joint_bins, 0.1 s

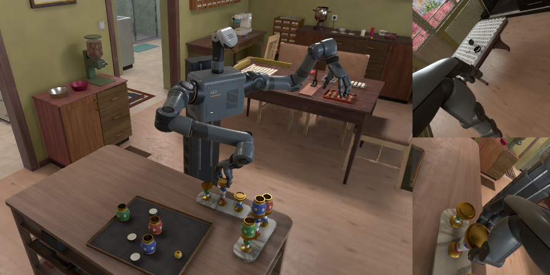R joints 74 60 -77 100 117 -103 -128, 468 -204 145, 1 -1 -100, -100 -7 -1, 45, tips 16 14 124, 26 77 124, 6 76 124, -13 40 60. L joints 0 76 47 120 85 -104 20, 421 463 448, 0 0 -100, -100 0 0, 96, tips 17 13 122, 29 -106 123, 6 -107 125, -18 -107 121. Torso joints 680. Camera 1442 -857 1020, -76 43 -49, 49 87 2

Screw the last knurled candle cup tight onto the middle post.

125 132 131 127 134 136 143 82 128 128 128 128 128 128 128 128 128 128 128 128 128 128 128 128 128 128 128 255 128 128 128 128 128 128 128 128 128 128 128 128 128
